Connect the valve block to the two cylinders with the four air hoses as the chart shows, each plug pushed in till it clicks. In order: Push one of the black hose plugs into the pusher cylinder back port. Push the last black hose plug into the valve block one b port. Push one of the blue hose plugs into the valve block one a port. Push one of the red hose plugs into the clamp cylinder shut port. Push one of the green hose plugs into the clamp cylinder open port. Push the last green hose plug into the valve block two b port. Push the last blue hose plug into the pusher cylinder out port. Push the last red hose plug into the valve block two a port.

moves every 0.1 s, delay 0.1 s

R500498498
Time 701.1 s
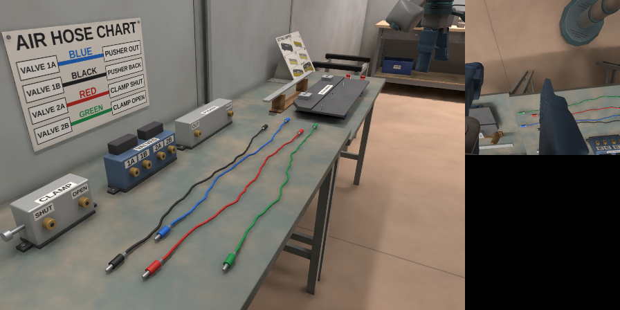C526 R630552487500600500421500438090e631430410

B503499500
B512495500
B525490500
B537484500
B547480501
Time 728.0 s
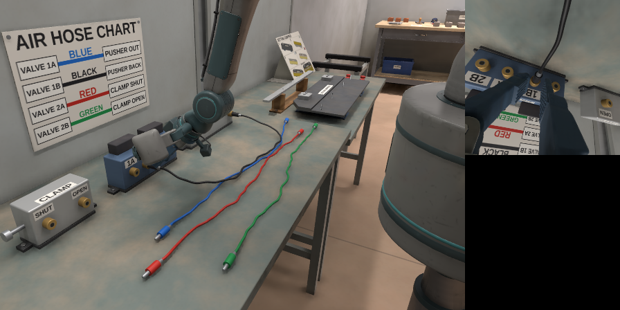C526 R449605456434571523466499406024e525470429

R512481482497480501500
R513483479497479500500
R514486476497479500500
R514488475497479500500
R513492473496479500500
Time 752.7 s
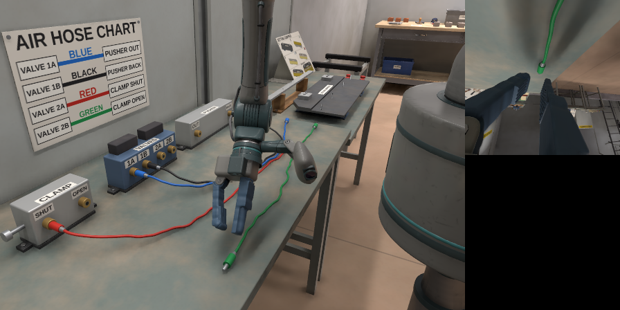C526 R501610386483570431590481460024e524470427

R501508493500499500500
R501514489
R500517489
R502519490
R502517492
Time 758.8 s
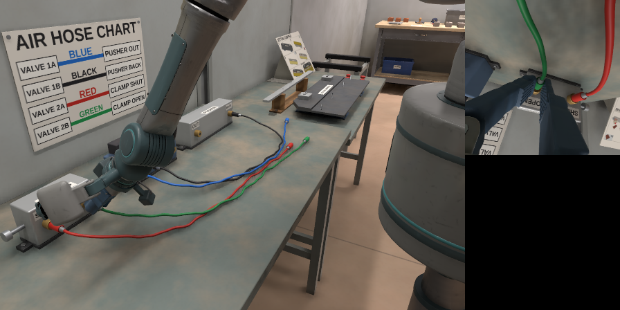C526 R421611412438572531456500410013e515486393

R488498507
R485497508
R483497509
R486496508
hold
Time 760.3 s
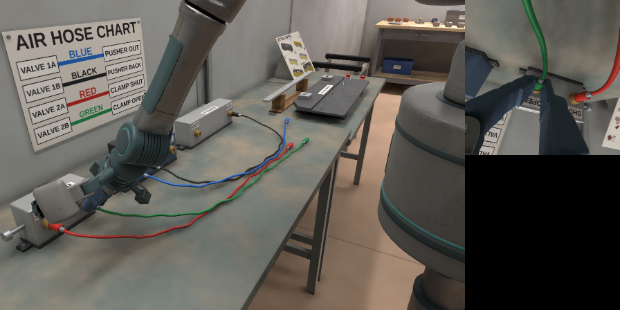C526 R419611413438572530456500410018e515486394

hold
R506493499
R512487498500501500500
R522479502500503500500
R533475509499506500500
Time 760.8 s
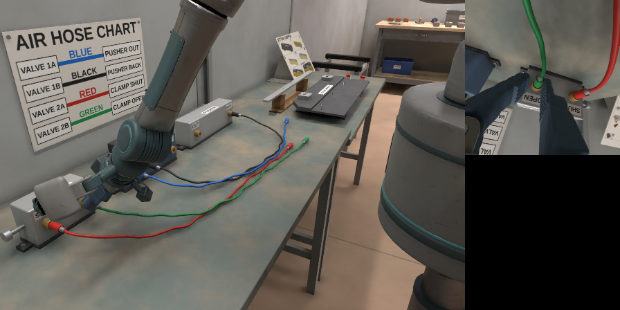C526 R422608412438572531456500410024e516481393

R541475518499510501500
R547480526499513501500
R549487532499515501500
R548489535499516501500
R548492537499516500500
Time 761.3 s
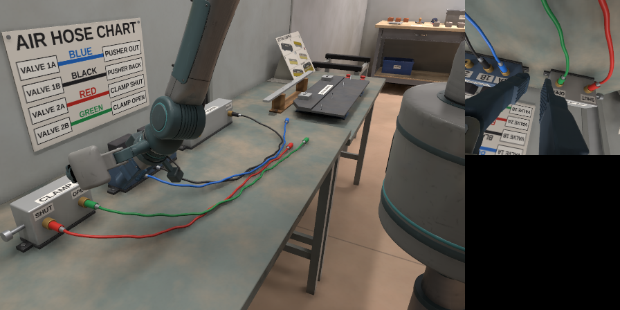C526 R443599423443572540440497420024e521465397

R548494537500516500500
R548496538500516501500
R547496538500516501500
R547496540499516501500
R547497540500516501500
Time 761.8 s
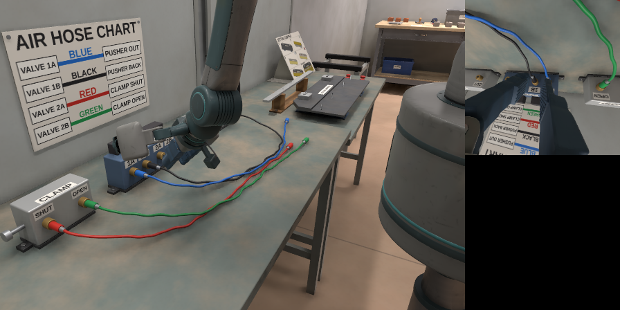C526 R466596441454572552421494439024e524459405

R547498540500516501500
R547499539500516501500
R546499539500516501500
R546499539500516502500
R546499539500516502500
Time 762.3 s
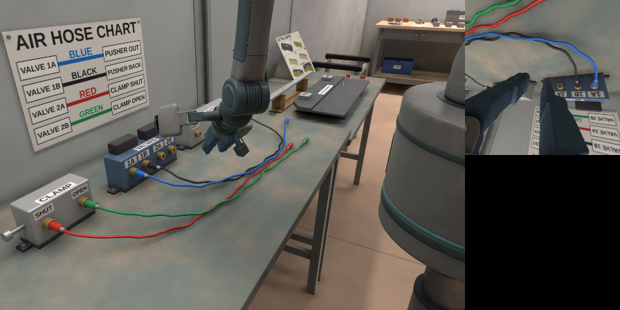C526 R488596461468572562408491462024e527457418

R546500539500516501500
R545501539501515501500
R545501539501515501500
R545502538500515502500
R544502538500516502500
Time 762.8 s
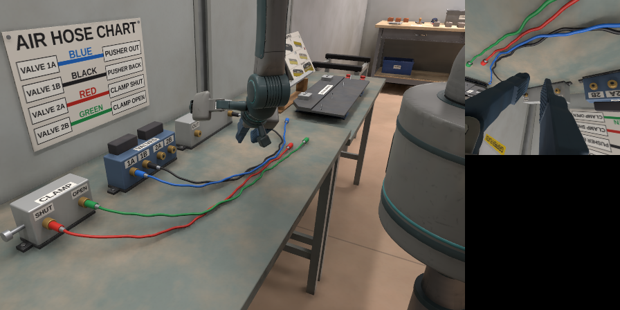C526 R511597480483571568401488488024e532457434

R545504538500516501500
R545505538501515501500
R545506538501515501500
R544507538501515502500
R543508538501515502500
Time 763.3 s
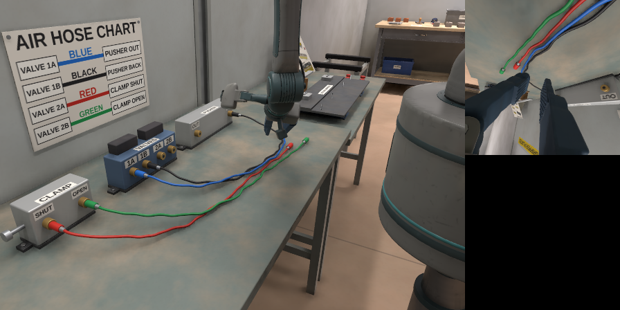C526 R533600500500571570402486514024e541460451

R544509538501515501500
R543510536501515501500
R541511535501515501500
R537512530501515501500
R531511526501514501500
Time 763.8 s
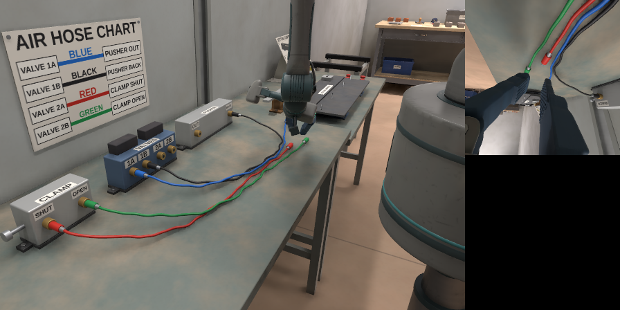C526 R554606518516571569410483539024e551467467

R522509517501511501500
R514505511501507501500
R507502504
R503499501501501500500
hold
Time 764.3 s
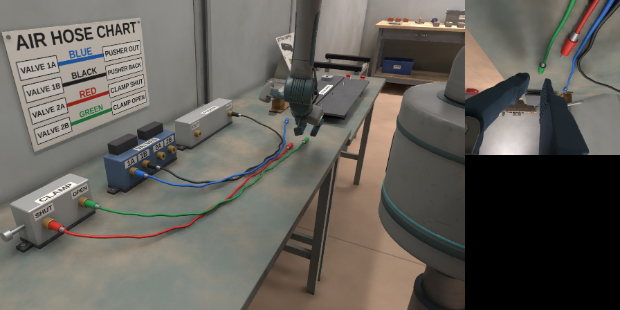C526 R563610525525570567416481551024e555470472

hold
R500499499
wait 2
R500499499
hold
R500499498
hold
R500499499
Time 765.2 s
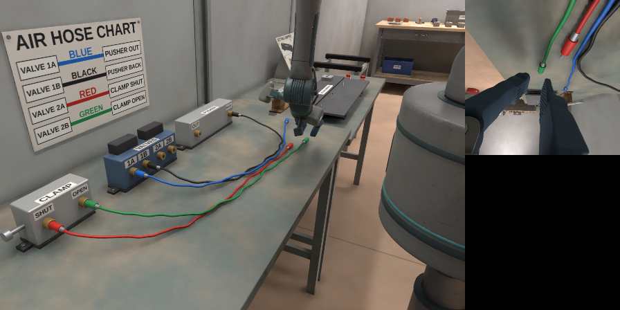C526 R562610525525570567416481551024e554471471

hold
R501501501
R502505504
R502510508500499500500
R502516511
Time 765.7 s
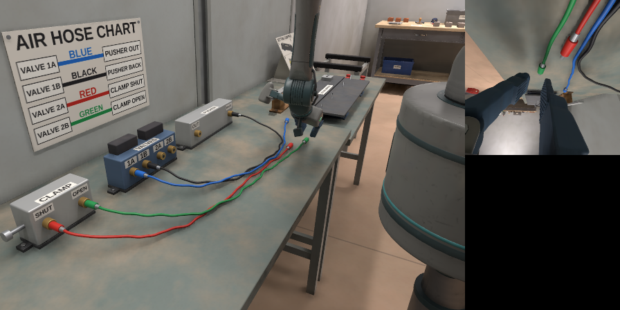C526 R563611526525570567416481551024e555473473

R502519511
R501519508
R500515505
R500510503
R501505502
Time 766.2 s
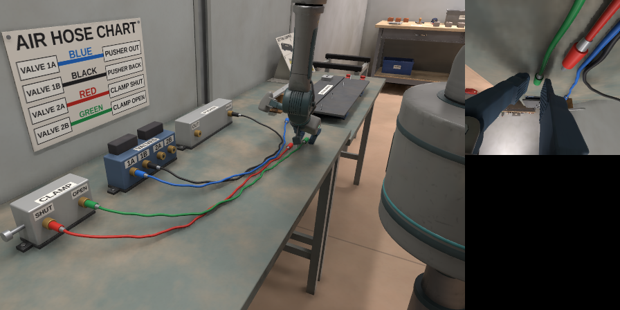C526 R563620531525570567416481551024e555482476

hold
R501500500500500500476
hold
hold
hold
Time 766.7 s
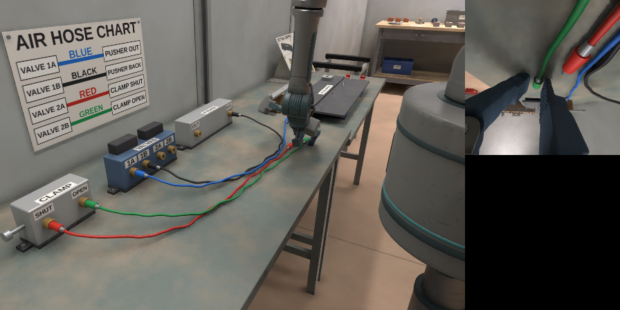C526 R563621532525570567416482551013e556483476

R501498499
R500494498
R499488498500499500500
R495480495500496500500
R489473492500492500500
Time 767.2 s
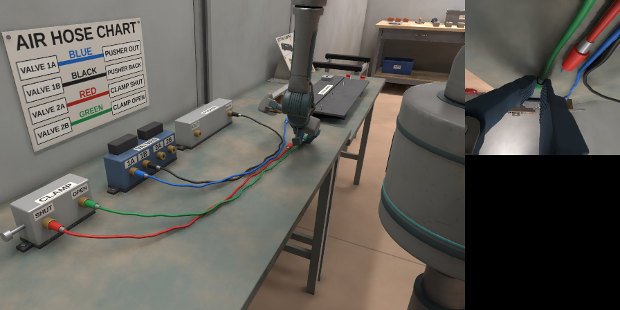C526 R563619531524570567415482550013e556479475

R479471486500487499500
R471474481499483498500
R464480477499481498500
R461484475499481498500
R460489473499480498500
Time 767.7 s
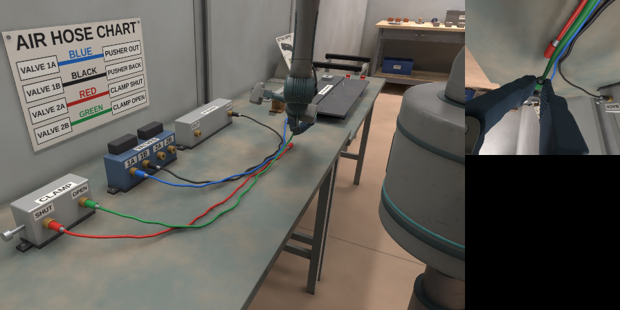C526 R549607523508570571405484526013e551467467

R459491472500480498500
R459494472500480498500
R459495473500480498500
R459496473499480498500
R459497473499480498500
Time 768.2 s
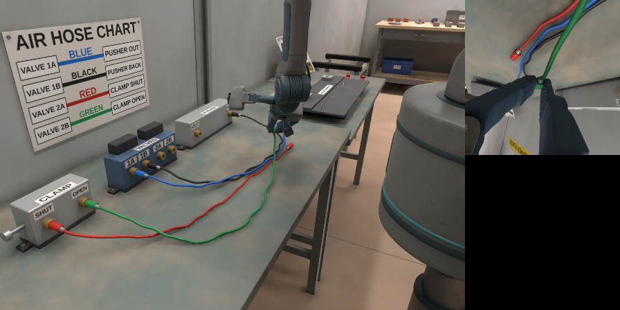C526 R528603510486570570401489492013e543464457

R459499472500480498500
R459500472500480499500
R459501472500480499500
R459502473500480498500
R458503474501480498500
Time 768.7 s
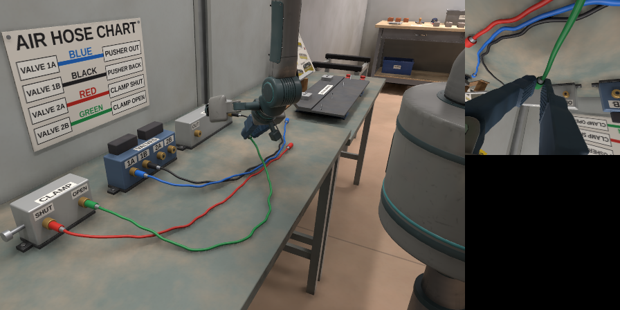C526 R506604496466571562409493459013e537464449

R458504474501480499500
R458505475501480499500
R459507477501479499500
R459508480501479499500
R461509485501480499500
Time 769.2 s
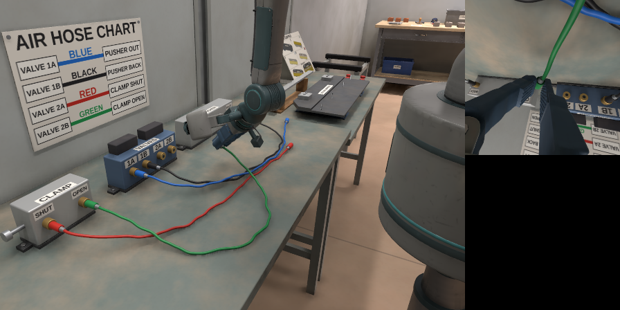C526 R484607484449571549429497430013e532469444

R465508491501481499500
R471507497500482499500
R480504501500486500500
R488502503500490500500
hold
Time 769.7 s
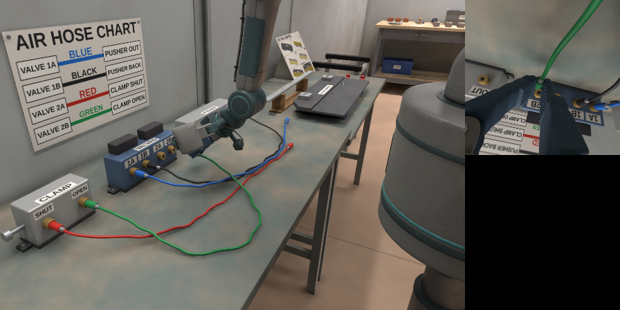C526 R469611481438571533452500412013e531474446

hold
R501498501
hold
hold
hold
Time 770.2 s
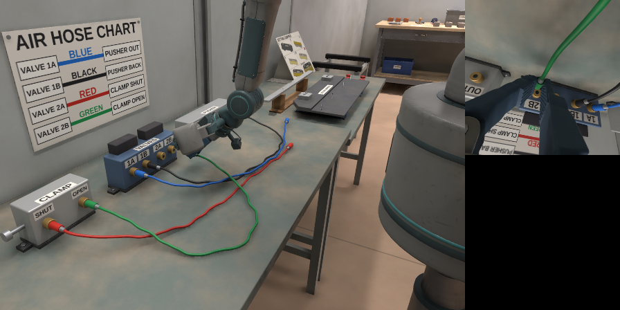C526 R468612481437571532455500411013e532474447

hold
R503498500
hold
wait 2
R498498500500499500500
R495497499
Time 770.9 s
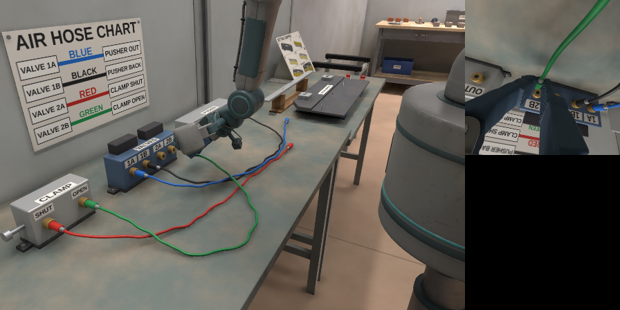C526 R468611481438571532455500411013e532474447

R493497499500499499500
R492497499500499499500
R492497501
R493497502500499500500
R494498502
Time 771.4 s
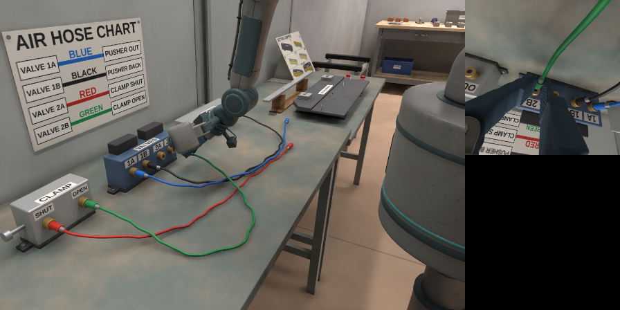C526 R464611482438572531456500410013e531474446

R495498503
R495498503
R495498503
R493499504
R491498505
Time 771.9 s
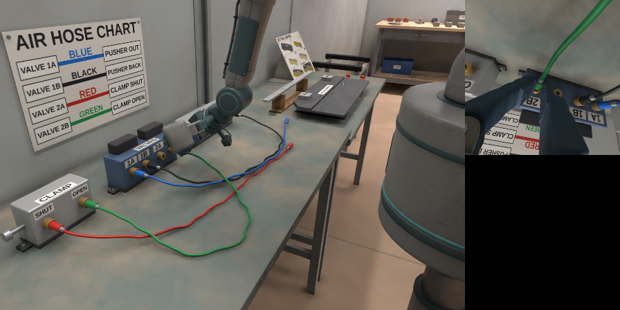C526 R461611483438572530457500410013e531476446

R490498506
R488498507
R486497508
R483497510
hold
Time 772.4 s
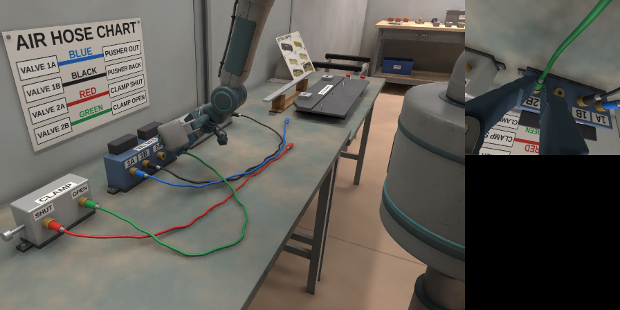C526 R458611484439574530457500410013e530477446

R487496508
R492496505
R497496502
R501497500501500503500
R504497499
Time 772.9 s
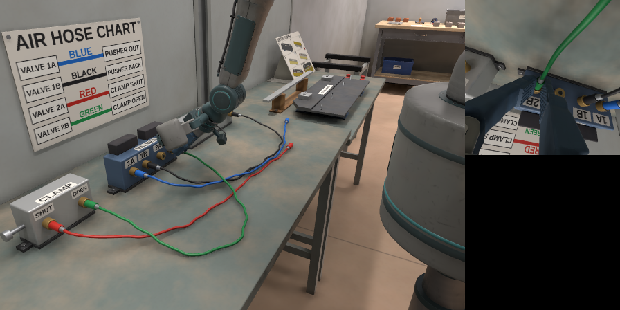C526 R458611484439573530457500410013e530477446

R505497498
hold
hold
R503497499500500500511
hold
hold
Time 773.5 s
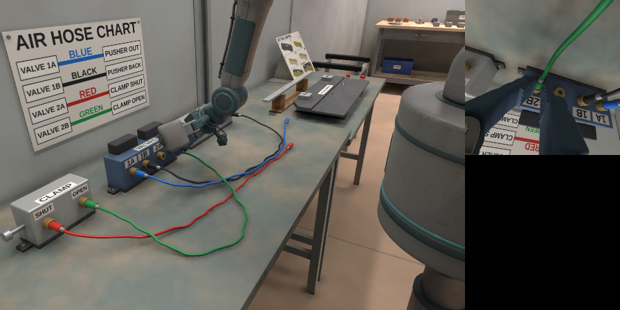C526 R458611484437572530457500410013e531476446

hold
R505493499
R510487498500501500500
R520478502500503500500
R530473508499507501500
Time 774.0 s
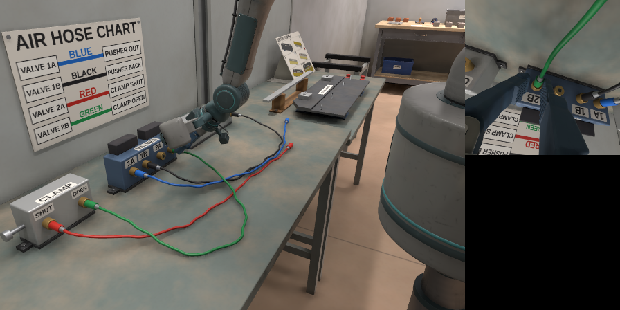C526 R461608484438572530456500410024e532471446

R538474518499511501500
R543479527498515501500
R544486534498516501500
R544490538499517502500
R543493540499517502500
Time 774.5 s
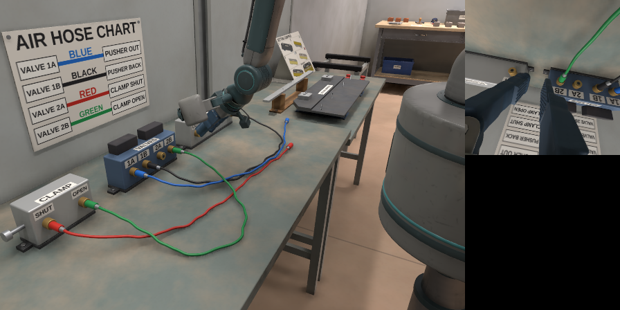C526 R480598495444572541438496422024e541460452

R543495540499517502500
R542495541499517502500
R542497541499517501500
R541498542499518501500
R540499542500518502500
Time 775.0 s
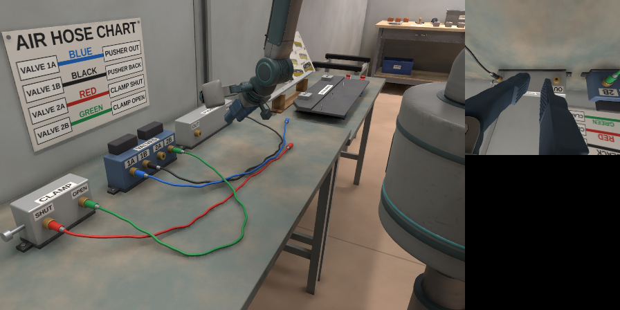C526 R501596516456572554418492443024e551459462

R540500542500517502500
R540501542500517502500
R539502543500517502500
R539503542500517502500
R539505542500517502500
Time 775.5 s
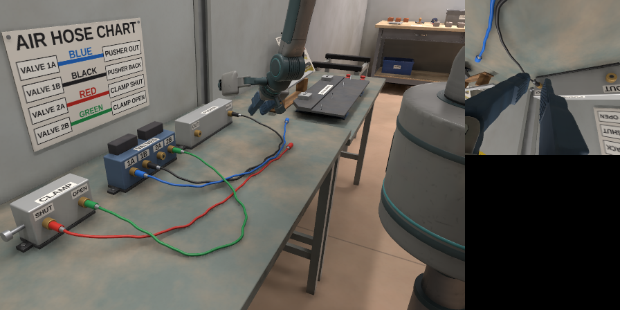C526 R521597538471571564405488470024e560462472

R539506542501517502500
R538509542501517502500
R537510542501517502500
R536512540501517502500
R534513538501517502500
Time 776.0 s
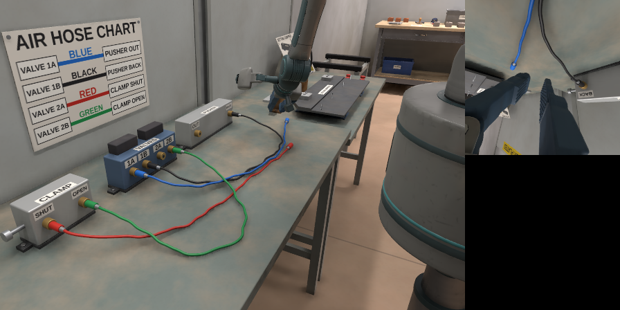C526 R541602560488570571401484499024e568471481

R531515533501516502500
R526514528501515501500
R518510520501512501500
R511506512501508501500
R505502504
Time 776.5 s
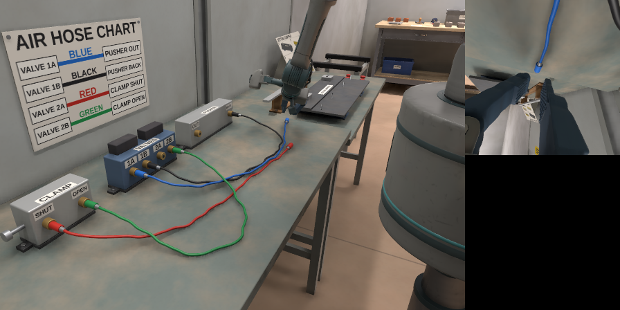C526 R554609575504569572405481523024e572481486

R502500500
hold
hold
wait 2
R498498498
hold
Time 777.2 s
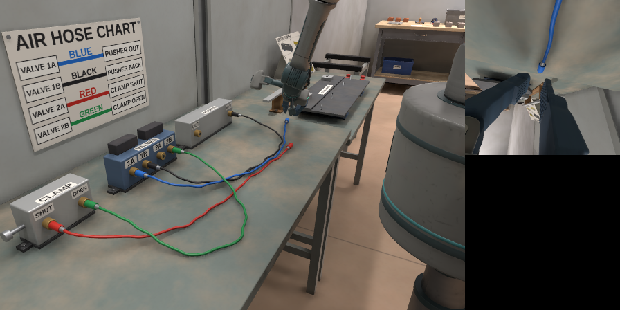C526 R554609575505569572405481525024e572482486

hold
hold
R501503501
R501508504
R501514508501500500500
R499517509
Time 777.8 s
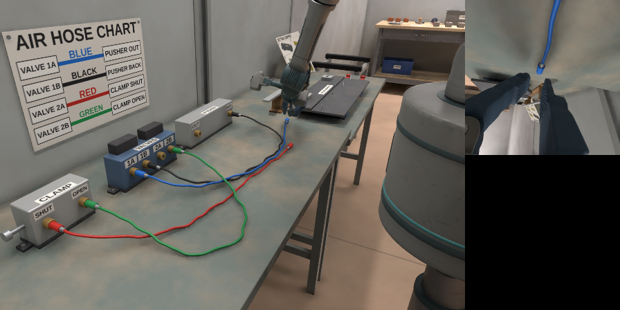C526 R554612577505569572405481525024e572486487

R499519508
R498516506
R499511503
R499507501
hold
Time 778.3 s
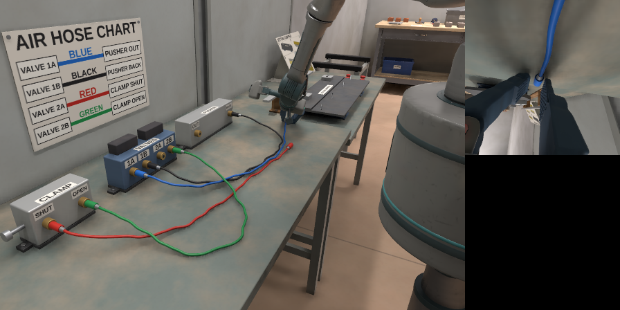C526 R554620581505568573405481525024e572495488

R500500499
R500500499500500500476
hold
hold
hold
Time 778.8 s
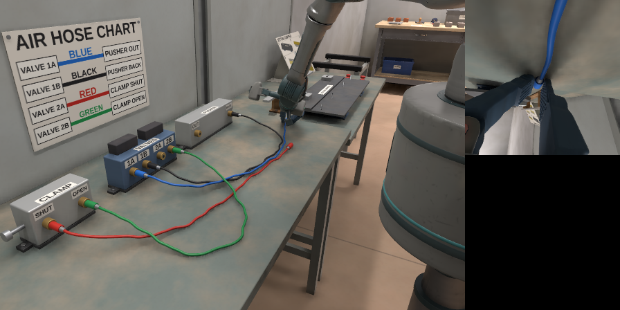C526 R554621581505568573405481525013e572496488

R500496498
R500490498
R497481495500498500500
R493473490500494499500
R486469481500489498500
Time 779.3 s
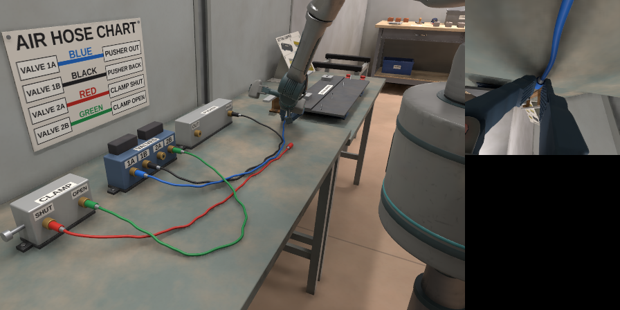C526 R553617580504568573405481523013e572489487

R478471471500485498500
R472477463499482497500
R469483459499481497500
R467488457500480497500
R466491456500480498500
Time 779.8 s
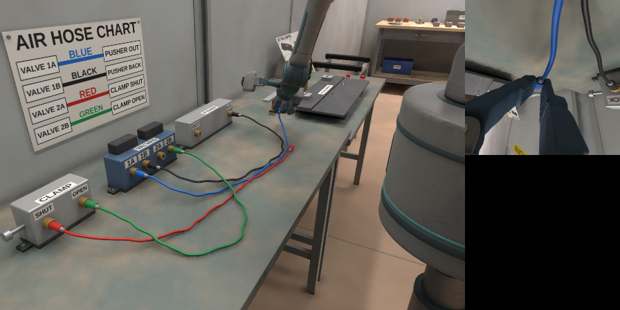C526 R540605564486569571401485495013e568474482

R465494456500480498500
R465496456500480497500
R465498456501480497500
R465499455501480498500
R465501456501480498500
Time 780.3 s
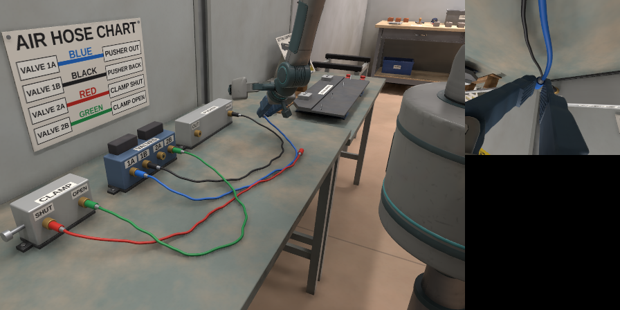C526 R522603543466569564408491461013e561468475

R464502456501480498500
R463504457501480498500
R464506458501480498500
R463508461501480498500
R463510466501480499500
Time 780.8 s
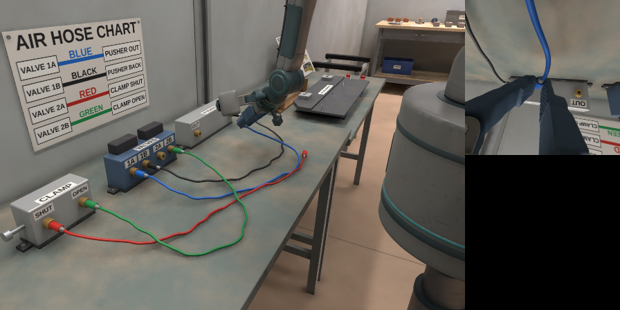C526 R504606521449570551427496432013e552470469

R464511474502480499500
R466510484502481499500
R473508493501484499500
R481505499501488499500
R490502502501493500500
